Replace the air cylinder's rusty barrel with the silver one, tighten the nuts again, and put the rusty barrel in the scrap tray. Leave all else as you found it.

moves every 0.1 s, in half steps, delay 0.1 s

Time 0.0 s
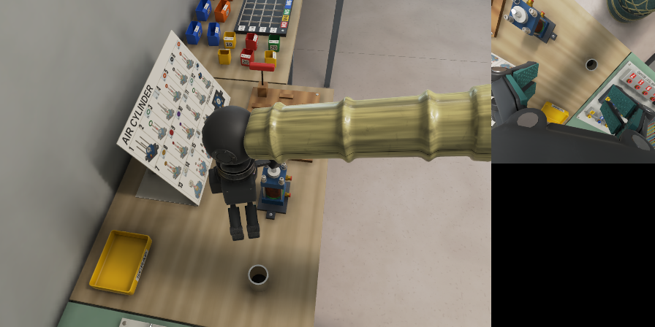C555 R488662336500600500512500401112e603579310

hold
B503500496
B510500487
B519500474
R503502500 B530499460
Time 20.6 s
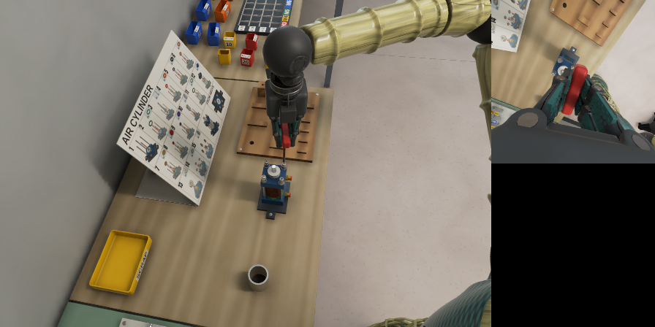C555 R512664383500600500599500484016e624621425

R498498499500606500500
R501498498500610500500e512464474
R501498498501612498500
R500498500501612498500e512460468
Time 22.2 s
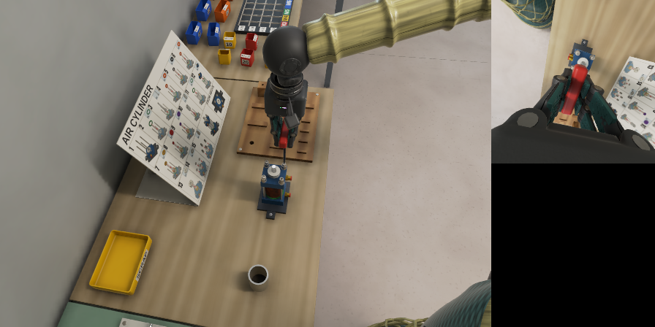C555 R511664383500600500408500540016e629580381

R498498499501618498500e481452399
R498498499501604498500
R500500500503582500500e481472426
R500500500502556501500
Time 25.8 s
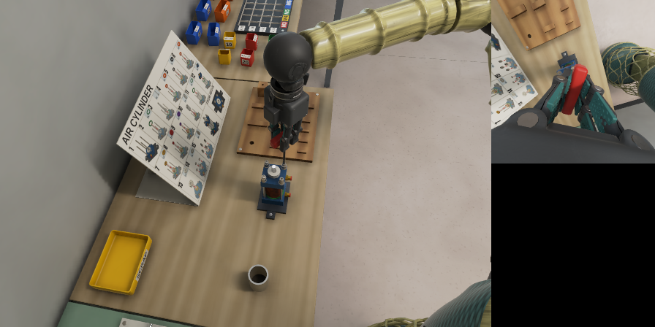C555 R511666383499600500580501440016e624620424

R501502498500390500500
R501502498500390500500e486538522
R500502500500392500500
R500502500498392499500e486536520
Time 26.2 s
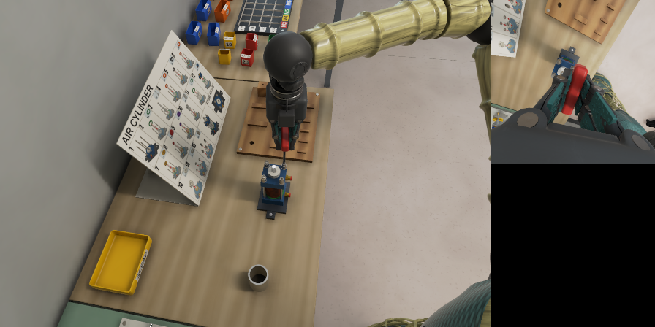C555 R512666383500600500599500516016e621627428

R500502500498392499500
R500502500500392500500
R500502500499392502500e487534515
R500502500500390500500
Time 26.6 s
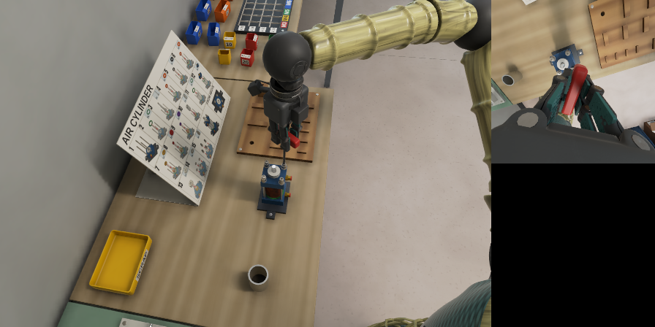C555 R511666383500600500557500582016e619634431

R498502499498396499500e485532514
R498502499500406500500
R500502497500432500500
R501502498499468502500
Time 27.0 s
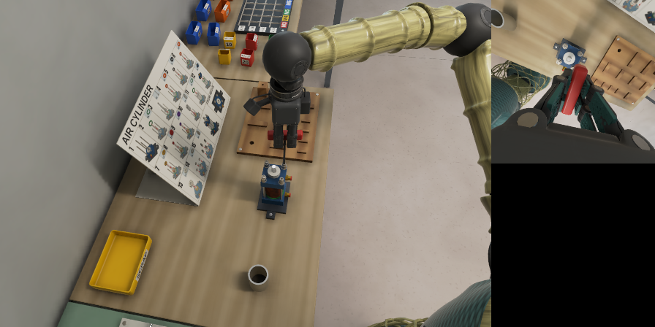C555 R511666383500600500488500599016e616639433

hold
hold
hold
R498494499498504499500
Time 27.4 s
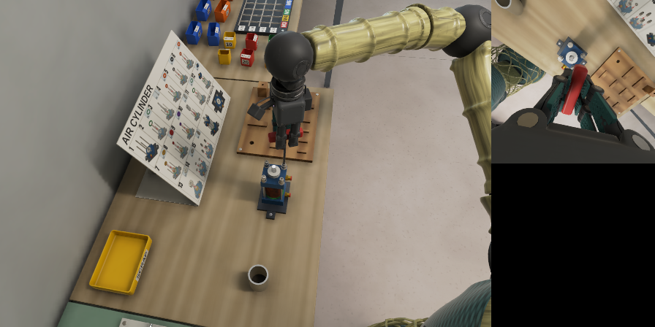C555 R512666383500600500481500598016e617639434

R498484499500512500500
R500482497500538500500e500486494
R500488497500564500500e504482493
R498494499500586500500e509476489
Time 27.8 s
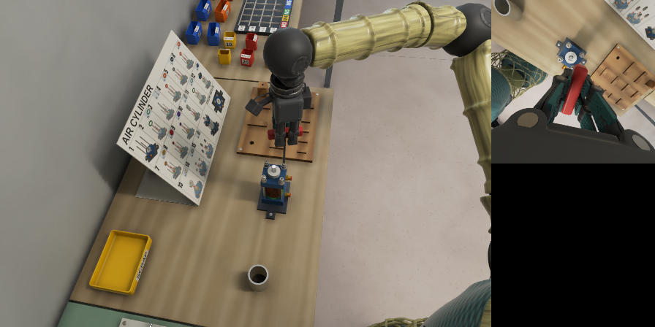C555 R512664383500600500500500600016e617637432

R500498500500600500500
R501498498501606498500e515470486
R501498498501608498500
R500498500500608500500e513470485
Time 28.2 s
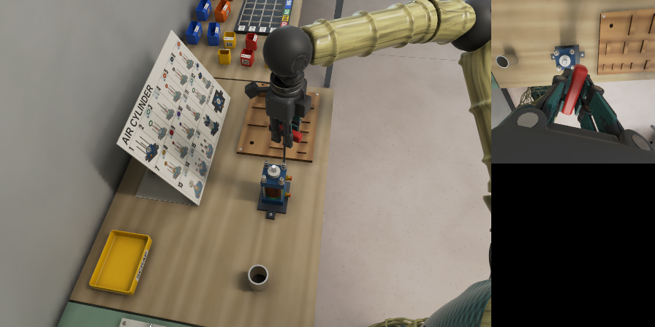C555 R512664383500600500568500574016e620630429

R500498500500608500500
R500498500500608500500e511470483
R498498499502608501500
R498500499503606500500e511468481
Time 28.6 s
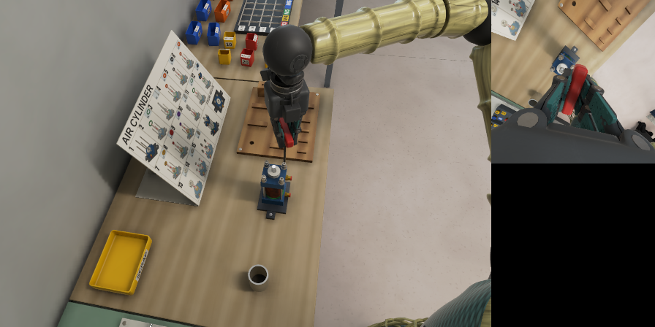C555 R511663383500600499600500502016e623623426

R501498498501606498500
R500500500500608500500
R500498500500610500500e514464475
R500498497500612500500
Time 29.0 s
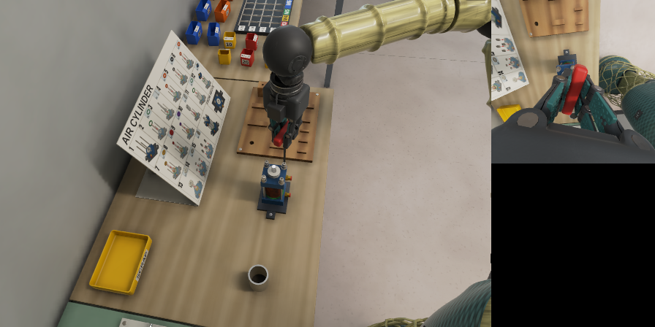C555 R511664383500600500571500430016e626615421

R498500499500612500500e512460471
R501498498500612500500
R501498498501612498500e511456462
R500498500501612498500
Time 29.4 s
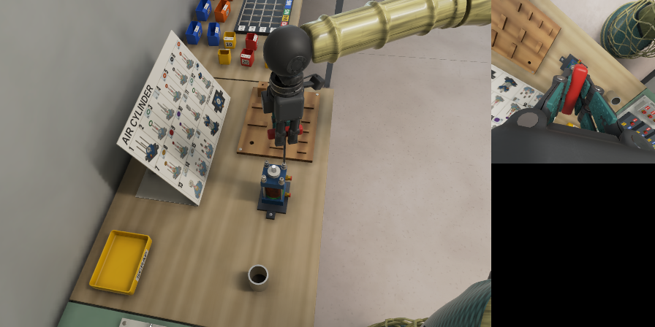C555 R512663383500600500495500400016e628606413

R498498499500614500500e508452454
R498498499502616501500e509450450
R501498498500618500500
R500498500500618500500e504444437
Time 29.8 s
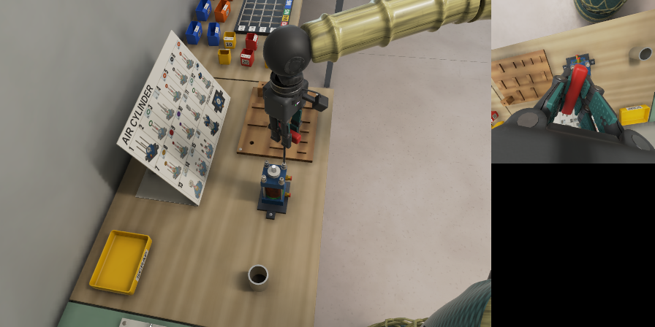C555 R511664383500600500421500438016e630595402

R498498499501618498500e500446432
R500500500501618498500
R501498498501618498500e495444417
R500496497502618501500
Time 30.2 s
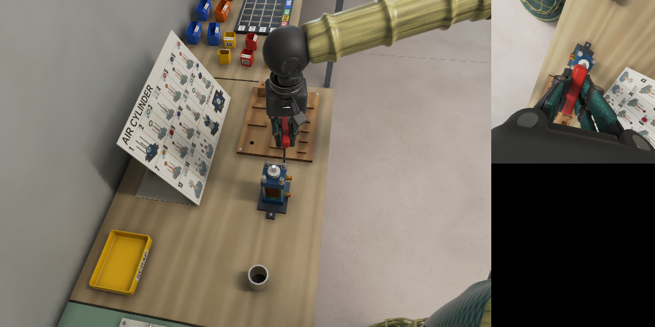C555 R511664383500600500402500522016e630583386

R498500499502618501500e486448406
R498500499500616500500
R500498500500602500500e479462411
R501496498501580498500
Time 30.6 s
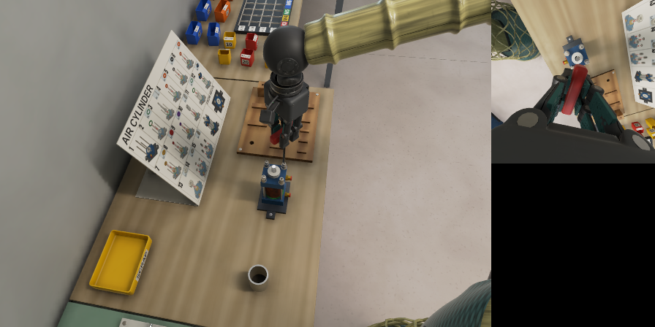C555 R511664383500600500453500588016e626573366

R500500500501552498500e485484456
R500506500500530500500
R500508500500514500500
R500508500
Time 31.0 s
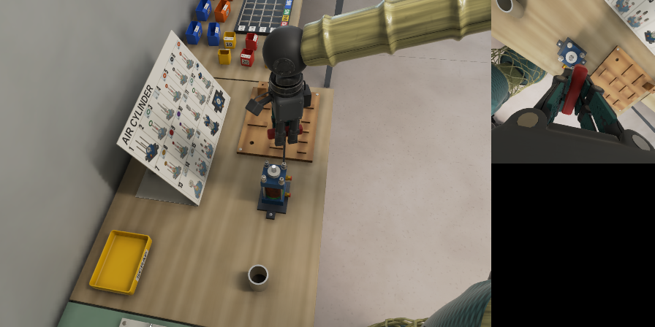C555 R512664383500600500487500599016e624571359

R500508497
R500508500e501504508
R500508500
R500508500
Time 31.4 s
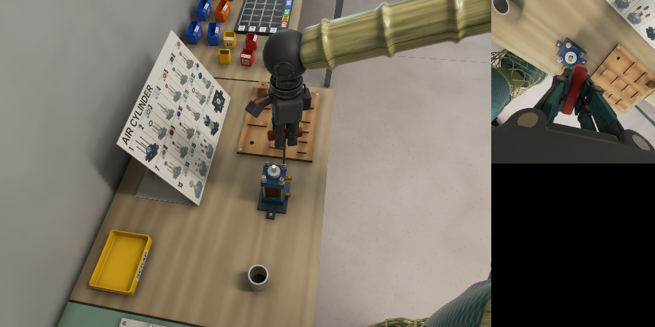C555 R512666383500600500487500599016e623571360

hold
hold
R501502498500468500500
R500502497500434500500e519522564
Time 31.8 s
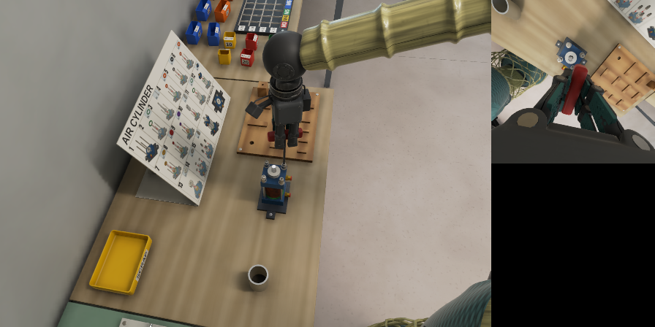C555 R511666383501600500485500599016e624572361

R501502498499406502500
R500502500497390500500e525548606
R500502500497382500500
R500502500497380500500e515560605
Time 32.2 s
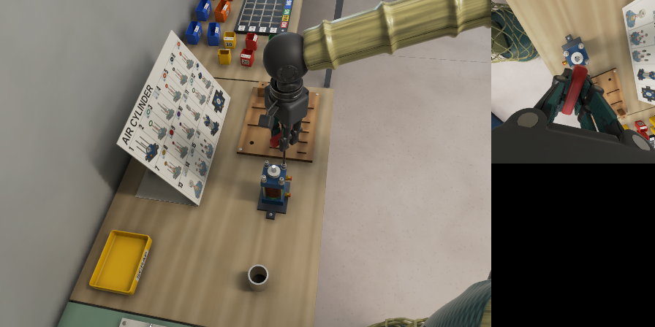C555 R511666383500600501424499565016e628580380

R500502500497380500500
R500502500497380500500e507564593
R498502499497380500500
R500502500497380500500e500564577
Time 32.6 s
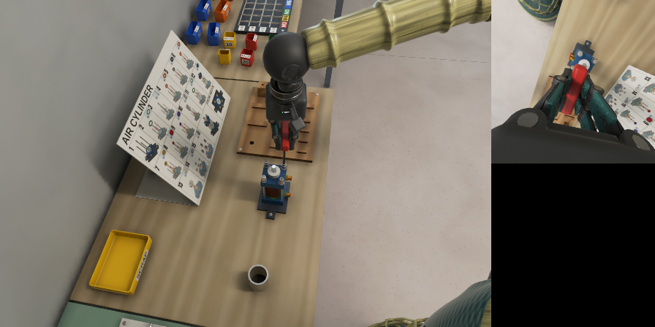C555 R511666383500600502402500481016e629592399

R501502498497382500500
R501502498497386500500e495560561
R500502497497386500500
R500502497498386499500e490554549
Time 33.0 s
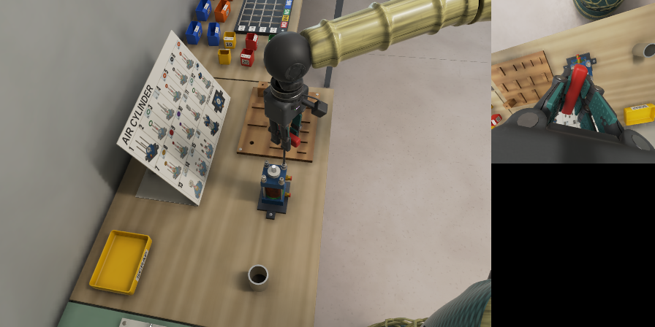C555 R511666383499600501450501413016e629604411

R500502497498386499500
R501502498497386500500e488550542
R501502498497388500500
R501502498498390499500e487546534
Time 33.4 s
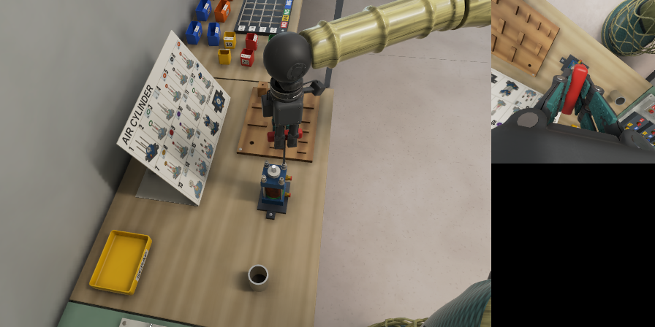C555 R511666383499600501531501405016e626614420

R501502498498390499500
R500502500498390499500
R500502500498390499500e486540525
R501502498500392500500
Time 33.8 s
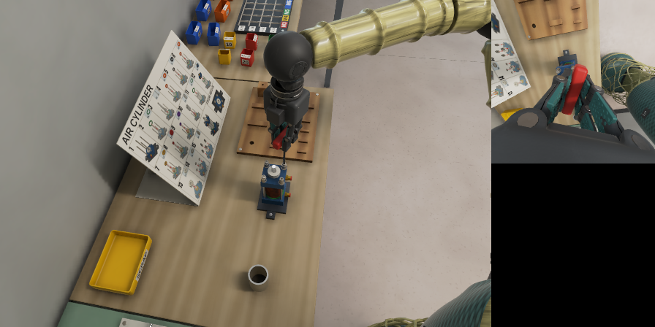C555 R511666383499600500591500458016e624622425

R500502500500392500500e486538522
R500502500500392500500
R498502499498392499500e484534518
R498502499500392500500
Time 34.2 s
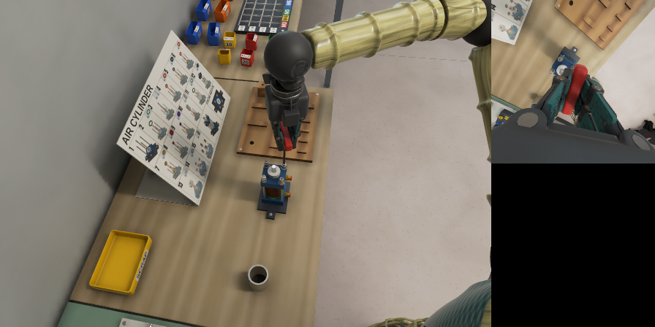C555 R511666383500600500594500535016e621629429

R501502498500390500500e486534517
R501502498500392500500
R500502500498392499500
R498502499498396499500e487530512
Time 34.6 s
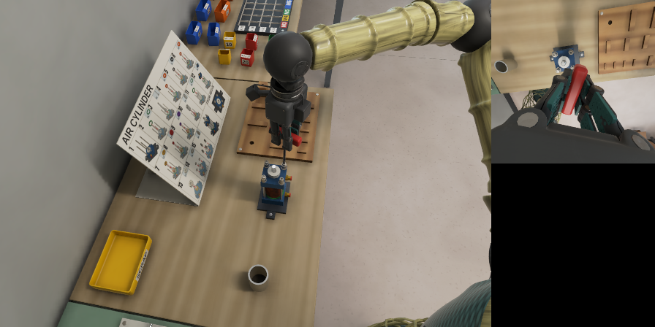C555 R512666383500600500540500592016e618635432

R498502499500406500500
R498502499500432500500
R501502498499468502500
hold
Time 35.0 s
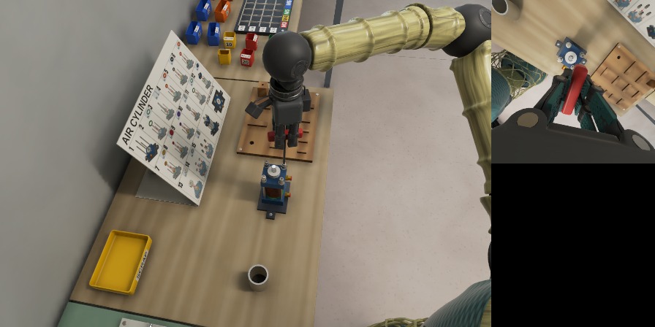C555 R511666383500600500482500598016e616639433

R498502499
hold
R498498499501504498500
R500488497500506500500
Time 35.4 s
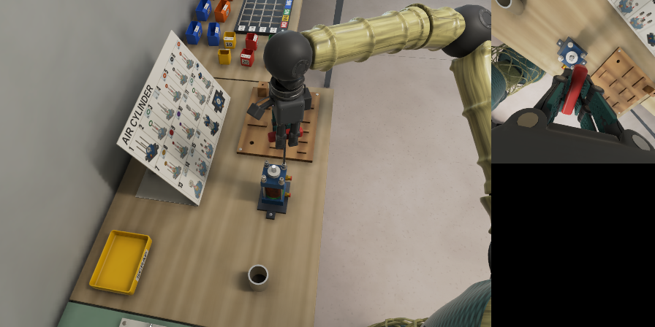C555 R511666383500600500481500598016e616639433

R500482497500524500500e500492497
R500484497500552500500e502486494
R498492499500576500500e508478491
R500496500500594500500e512474489
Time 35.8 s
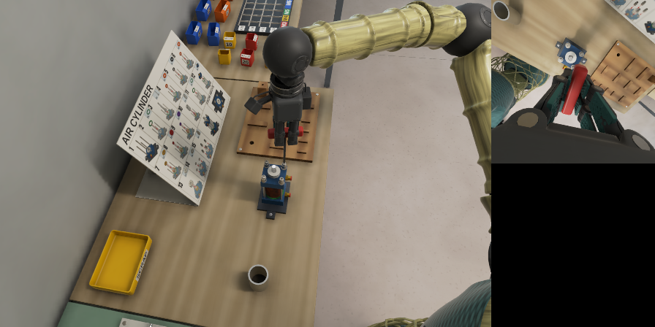C555 R511663383500600500508500600016e617636432

R500498500500604500500
R500498500500608500500e515470486
R500498497500608500500
R501498498501606498500e513470485
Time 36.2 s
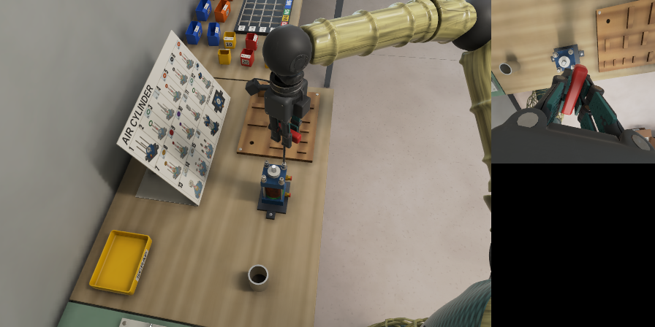C555 R511663383500600499575500566016e620629429

R500498500501606498500
R500498500500608500500e513468482
R500498497502608501500
R501500498503608500500e513468479
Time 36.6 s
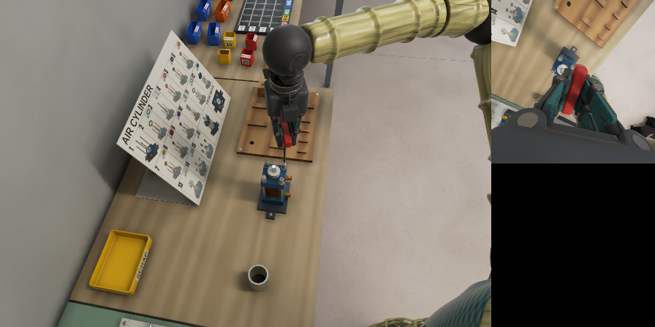C555 R511663383500600499600500492016e623622425

R498498499501608498500
R500500500500608500500e512466476
R500498500500610500500
R501498498500612500500e513460472
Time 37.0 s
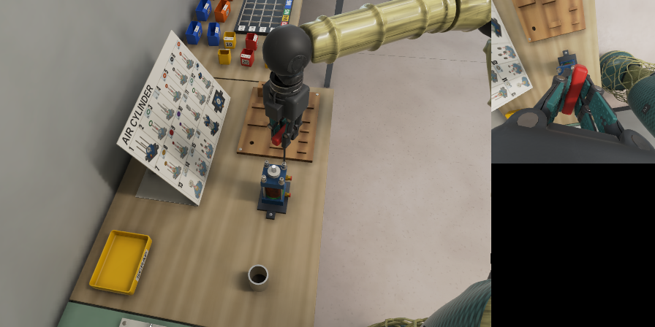C555 R512663383500600500563500423016e626615420

R498498499500612500500
R498500499500612500500e511456465
R500498500501612498500
R501498498501614498500e509454455
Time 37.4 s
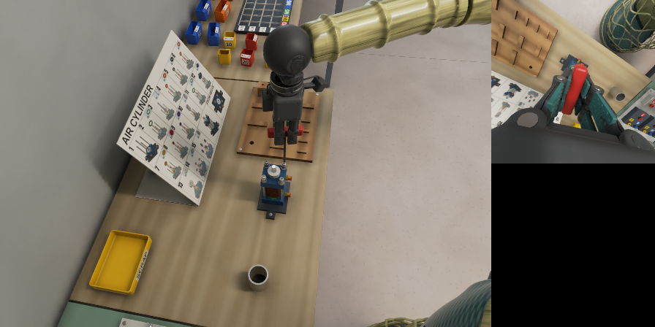C555 R511663383500600499485499401016e628605412

R500498497500616500500
R500498500502616501500e509450447
R500498500501616498500
R500498497501618498500e501444435
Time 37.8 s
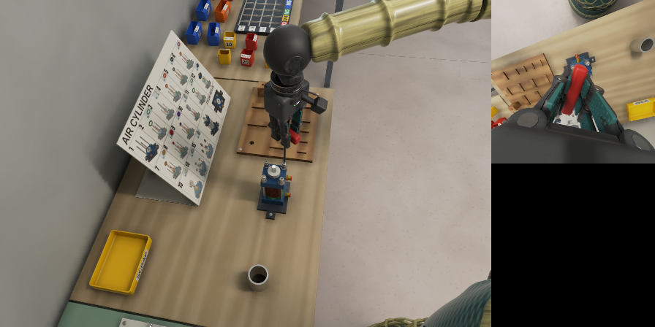C555 R512663383500600500415500447016e630594400

R498498499500618500500
R500498500502618501500e498444422
R500498500501618498500
R501498498501618498500e487446407
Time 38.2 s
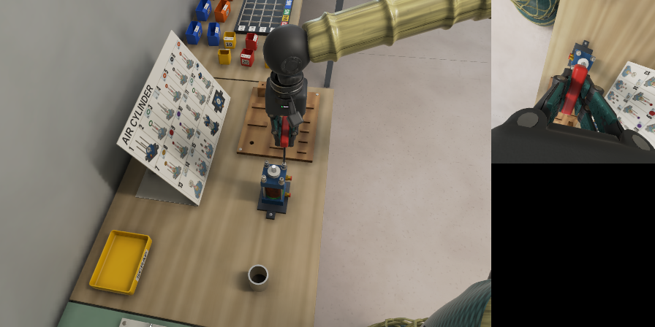C555 R512663383500600500405500532016e629582383

R500498497501618498500
R500498500502612501500e480456404
R500498500502592501500
R500500500500566500500e484480444
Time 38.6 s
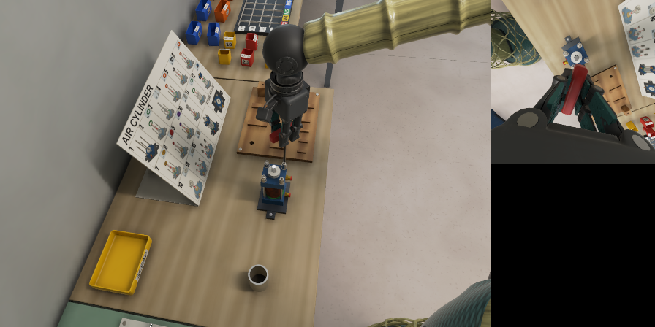C555 R512663383500600500461500592016e626572364

R500502500500540500500e489492472
R500506500501520498500
R500510500500508500500
R500508497500502500500
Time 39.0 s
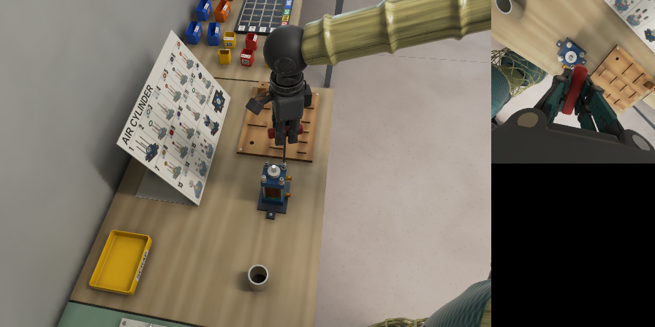C555 R512664383500600500487500599016e624571359

R501508498
R500508500
R498508499e499502510
R500508500
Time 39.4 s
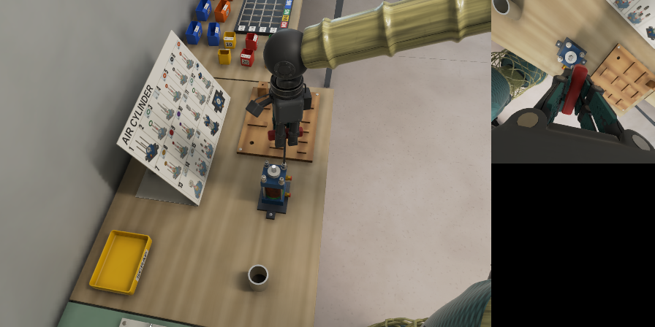C555 R512666383500600500487500599016e623571360

hold
hold
hold
R498502499500470500500
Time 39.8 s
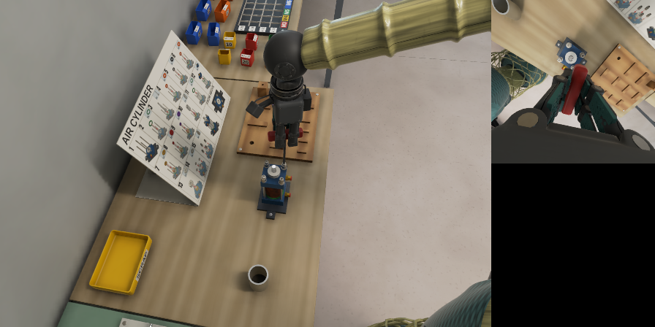C555 R512666383500600500487500599016e624571361

R500502497500436500500e516524558
R500502500499408502500
R500502500497392500500e527548604
R500502500497384500500
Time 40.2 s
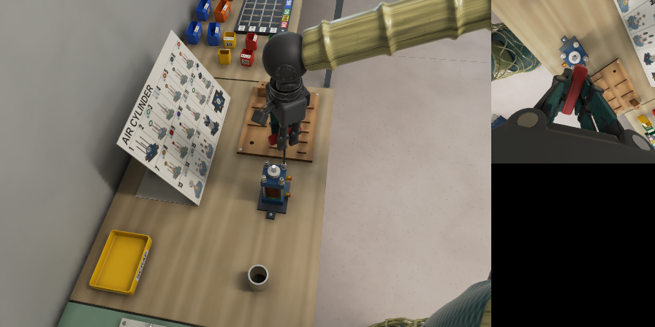C555 R511666383500600501440499580016e627578376

R500502500497382500500e517558604
R500502500497382500500
R500502500496384502500e508562589
R500502497497384500500e504564585
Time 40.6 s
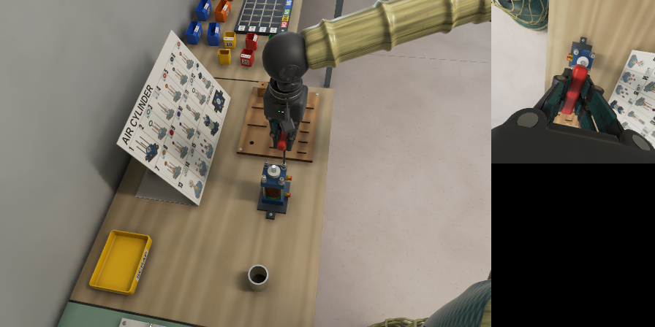C555 R511666383500600501400500507016e629589394

R500502497497384500500
R501502498497382500500e497560568
R501502498497382500500
R501502498497382500500e493558557
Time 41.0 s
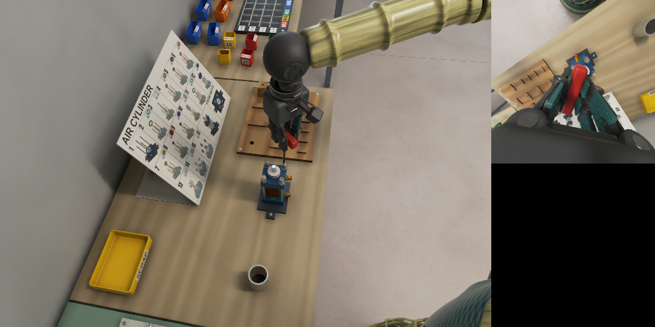C555 R511666383500600502430501429016e629601408

R501502498498384499500
R501502498498386499500e487554546
R501502498498388499500
R500502500498388499500e486548538
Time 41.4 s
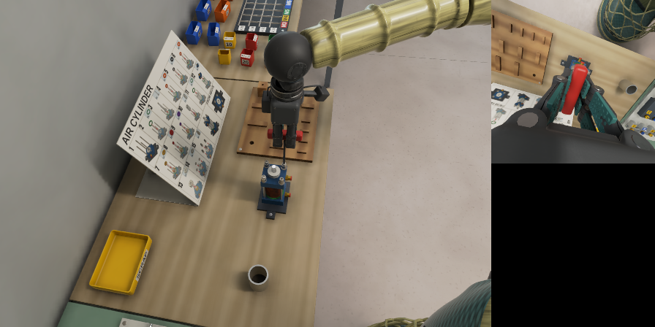C555 R511666383499600501507501400016e627611418

R500502500498388499500
R501502498498388499500e485544530
R501502498498388499500
R501502498498388499500e486540525
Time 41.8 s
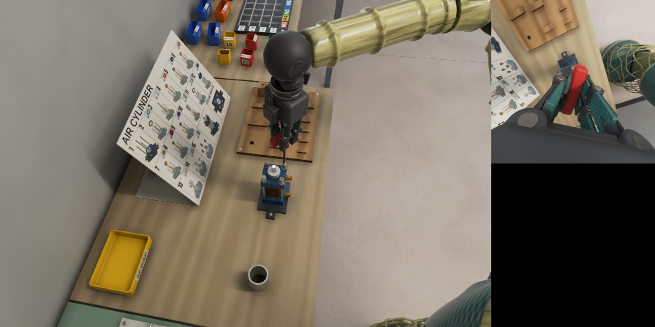C555 R511666383499600500578501437016e624620424

R501502498498388499500
R500502500500390500500e486538522
R500502500500390500500
R500502500500388500500e486536520
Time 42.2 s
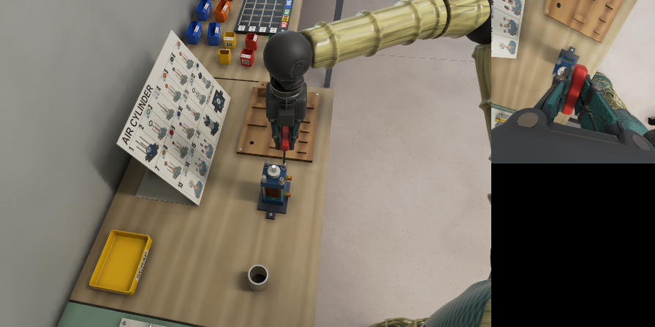C555 R511666383500600500599500514016e621628428

R500502500500388500500
R500502500500394500500
R500502500500406500500e488530514
R500502500500430500500
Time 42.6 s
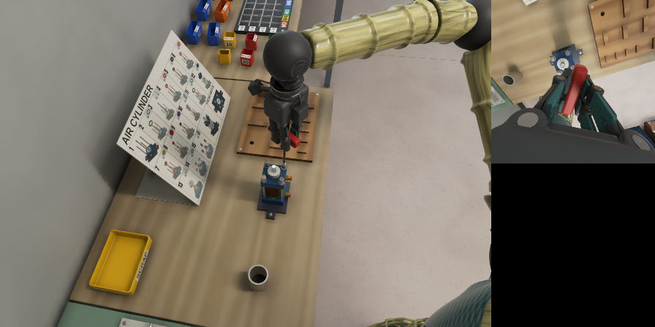C555 R512666383500600500559500581016e619634431

R500502500500466500500
R498502499500490500500
hold
R498502499
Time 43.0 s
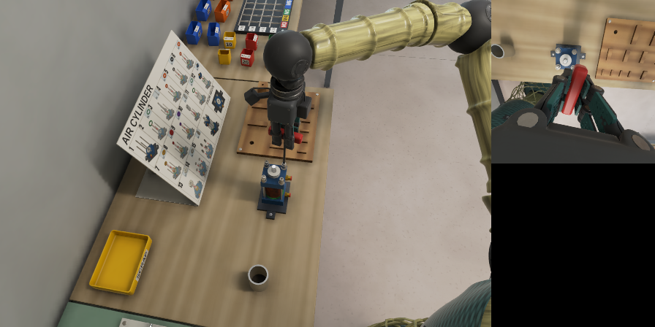C555 R511666383500600500539500592016e618635432

R501498498500502500500
R501488498499506502500
R500482500500520500500
R498482499500546500500
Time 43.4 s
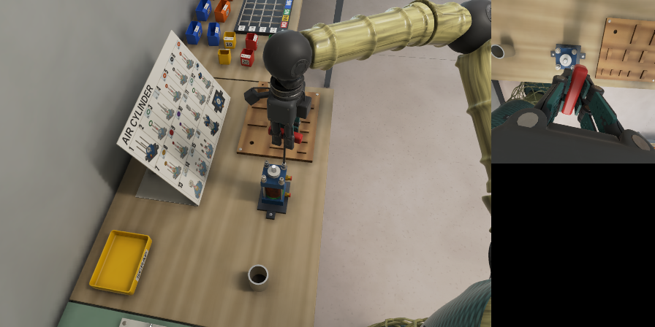C555 R512664383500600500542500591016e618634431

R498484499500572500500e508476488
R501484498500594500500e509472487
R501486498501606498500e511468483
R498486499501610498500e513462479
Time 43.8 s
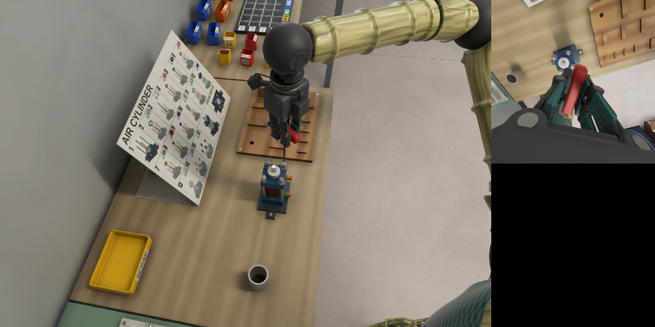C555 R512661383500600499585500553016e620628428

R496488499502610501500e512460476
R493490499502610501500e510460477
R490494502500610500500e505462475
R485498503500610500500e502462473
